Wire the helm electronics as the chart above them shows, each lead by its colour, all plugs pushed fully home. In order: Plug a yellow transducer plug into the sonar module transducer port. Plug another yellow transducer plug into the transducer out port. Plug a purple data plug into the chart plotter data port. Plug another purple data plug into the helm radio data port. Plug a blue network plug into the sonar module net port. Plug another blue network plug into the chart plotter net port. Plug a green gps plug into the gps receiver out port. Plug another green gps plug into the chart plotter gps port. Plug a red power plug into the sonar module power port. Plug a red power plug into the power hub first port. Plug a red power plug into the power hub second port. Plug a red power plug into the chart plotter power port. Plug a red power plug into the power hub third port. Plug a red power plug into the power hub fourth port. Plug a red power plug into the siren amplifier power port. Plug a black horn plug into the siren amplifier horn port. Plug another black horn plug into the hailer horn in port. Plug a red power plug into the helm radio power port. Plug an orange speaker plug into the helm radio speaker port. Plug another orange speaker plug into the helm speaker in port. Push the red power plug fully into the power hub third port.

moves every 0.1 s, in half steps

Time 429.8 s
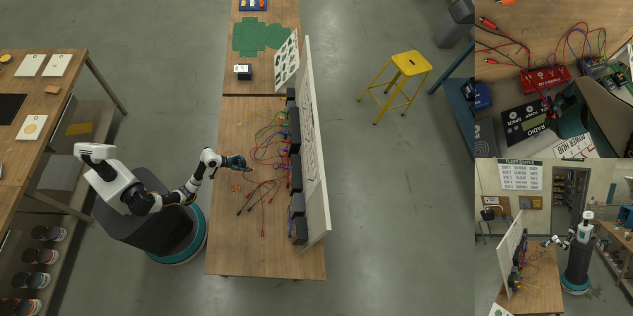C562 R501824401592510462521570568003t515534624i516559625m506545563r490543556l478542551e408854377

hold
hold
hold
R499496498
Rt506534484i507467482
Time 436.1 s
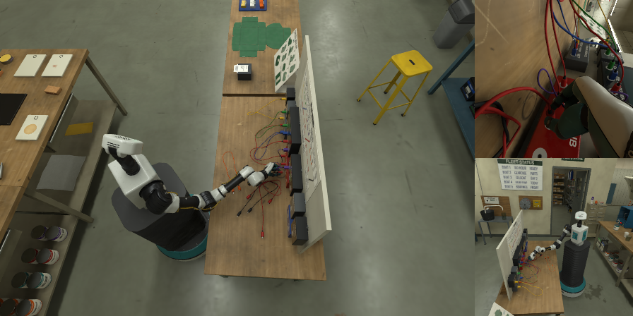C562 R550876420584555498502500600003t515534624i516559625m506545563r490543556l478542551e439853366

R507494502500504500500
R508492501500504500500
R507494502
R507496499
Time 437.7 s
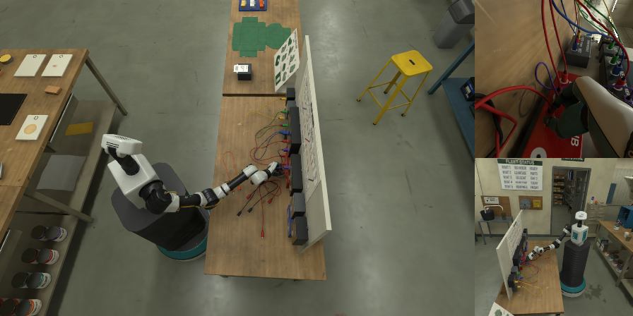C562 R555876421583555496504500600001t518535624i516557625m506545563r490543556l478542551e443850368

hold
hold
hold
hold
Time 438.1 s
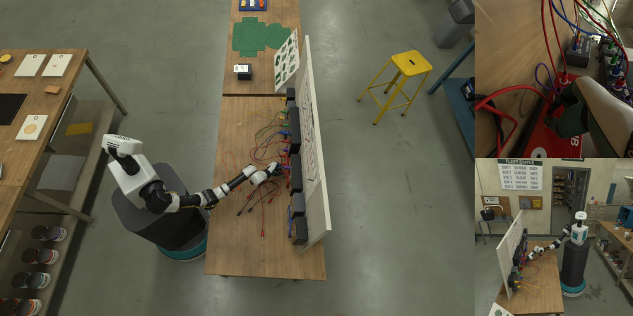C562 R555876421583556496504500600001t516535624i516557625m506545563r490543556l478542551e442850368

hold
R502494496
R505492493498494504500
R508490491498490510500
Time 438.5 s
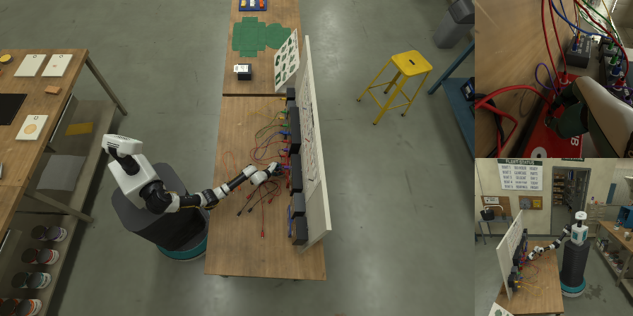C562 R555876420582557497503500600000t515536624i516557625m506545563r490543556l478542551e443850367

R511488491
R512492493500496503500
R515494493
R515492493
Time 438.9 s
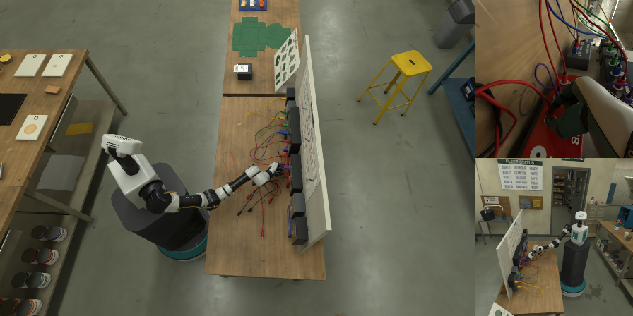C562 R556876420580560500499501600000t515536624i517557625m506545563r490543556l478542551e446848366

R517492492
R515492493
R517492492
R520492489
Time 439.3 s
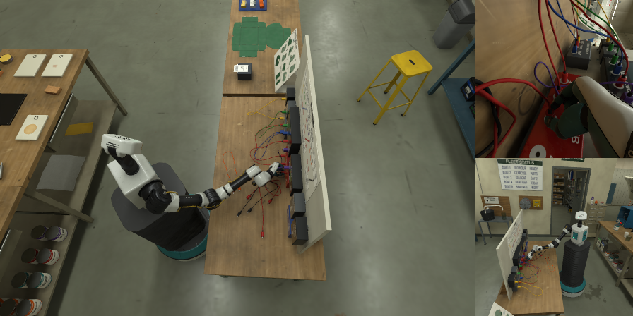C562 R556876420580560501499501600001t516535624i517557625m506545563r490543556l478542551e447847367

R522492490
R525492490
R527492489
R503500500500500500500
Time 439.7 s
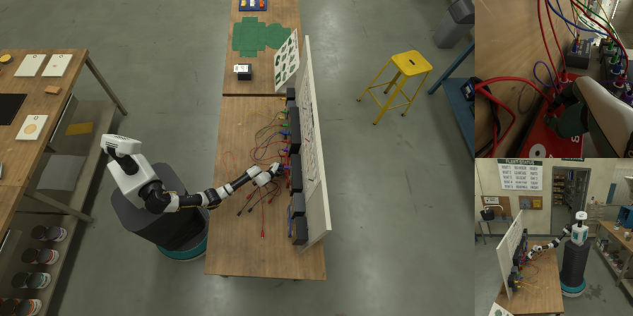C562 R557876420579561501499501600001t518536623i517559625m506545563r490543556l478542551e448846367

hold
hold
hold
hold
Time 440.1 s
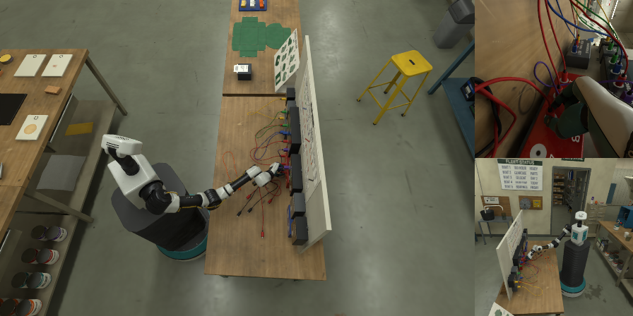C562 R557876420579561501499500600001t517536623i516559625m506545563r490543556l478542551e447846367

hold
R498498501
hold
hold
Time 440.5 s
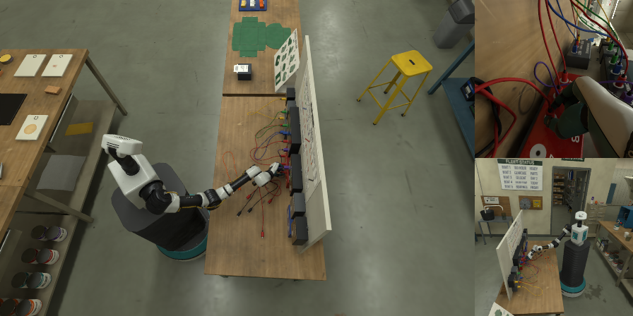C562 R557876420579561501499501600002t517535624i516559625m506545563r490543556l478542551e447847367

hold
hold
R497496500
hold
hold
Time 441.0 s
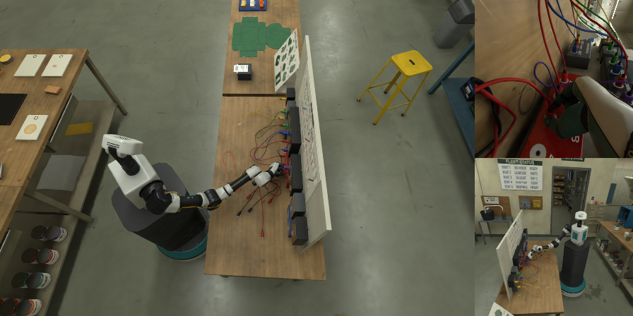C562 R556876420579561501499501600002t516535624i516559625m506545563r490543556l478542551e447847366

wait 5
Rt503534484i507466482
R501498502t501523490i504476489m500500502r500499502l500499501
R504498502t500503498i501497498m500499507r500498506l501498505
Rt499490500i499510500m500497508r501496507l501497506
Rt498489501i498512500m500499508r500498507l501498507
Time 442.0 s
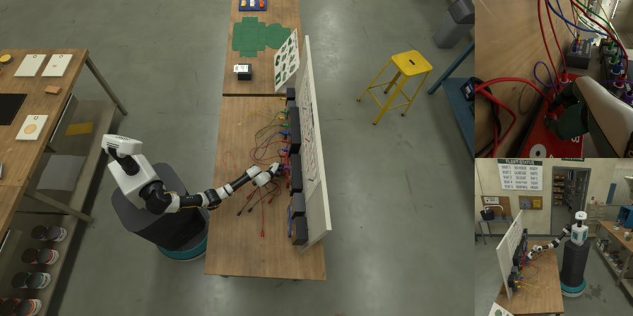C562 R557876420579561501499501600005t516532623i516561625m507543568r490541561l479540555e447846367

Rt498488501i498512501m500500505
Rt499495500i499505500m500501503r500501503
Rt500499500i500502500m500500502l500500502
R497496500
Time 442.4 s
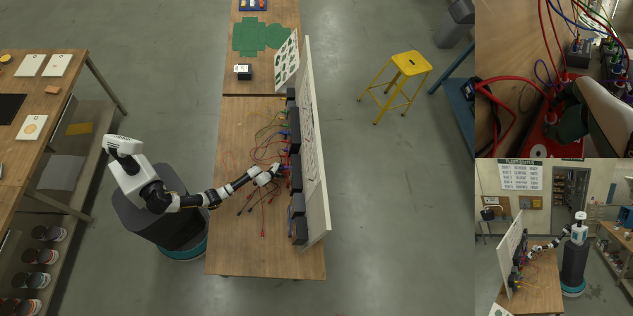C562 R557876420579561501499501600020t515522624i515571625m507543573r490540565l479539559e447846367

Rt500501500l500501501
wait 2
Rl501500500
Ri499500500
R496492501
R486480501i500499500
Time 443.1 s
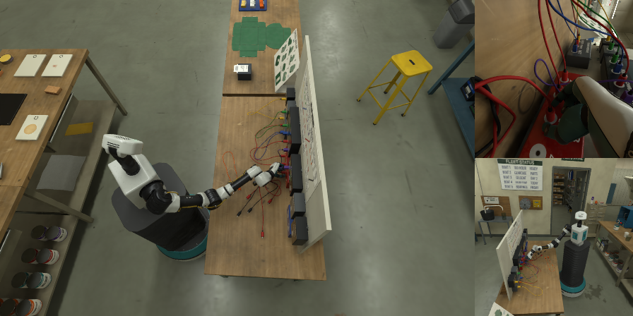C562 R557876420579561501499501600019t515523624i515571625m507543574r490540566l479539560e447846367

R477466500
R463454496501502502500
R452448485503508503500
R433444467508514507500
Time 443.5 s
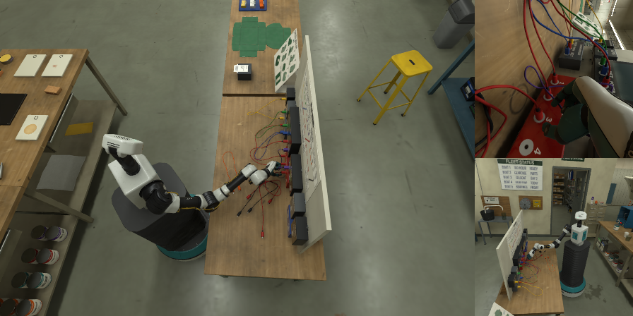C562 R550867418579562499502499600019t515523624i515571625m507543574r490540566l479539560e443851364

R419444450510522510500
R414448431511530514500
R417454418513538516500
R429466405513548516500
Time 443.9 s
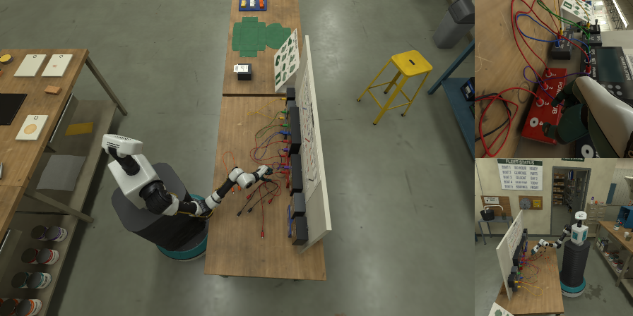C562 R533858403571569489524491597019t515523624i515571625m507543574r490540566l479539560e433859355

R443478397512554518500
R460492389511560520500
R473500386509564518500
R483508386507566518500
